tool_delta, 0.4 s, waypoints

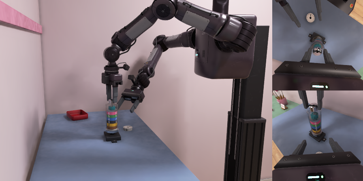R -56 333 1278, -44 58 -68, -84 0 54, 80. L -111 262 1182, 0 100 0, 60 0 -80, 40. Base. Camera 452, 0 18 98, 100 -1 0

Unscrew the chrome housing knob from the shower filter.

R500500500 L500500500500500499460 B500500500
